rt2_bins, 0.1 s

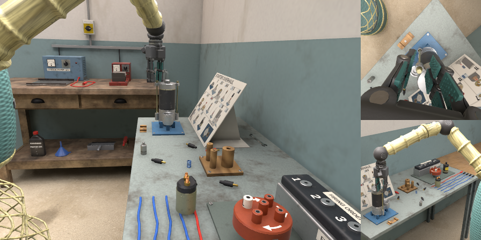R 776 -1 248, 0 1 -100, 100 7 0, 30. Base. Camera 242 -1064 392, 52 81 -29, 85 -53 3

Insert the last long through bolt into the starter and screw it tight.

0 126 127 128 128 128 168 187 128 128 128
